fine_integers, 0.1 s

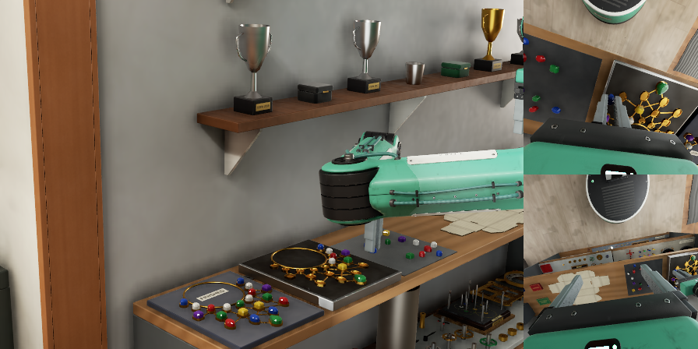R 402 -135 313, 0 0 -100, 0 100 0, 110. L 582 165 63, 1 0 -100, -14 99 0, 12. Camera -387 1483 671, 68 -68 -27, -71 -71 2
40190,-13527,31268,-19,-31395,5,11000,58181,16523,6329,-2167,31260,-37,1237

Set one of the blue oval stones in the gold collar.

40176,-13507,31271,-18,-31407,16,11000,57190,20686,6028,-1205,31333,36,0
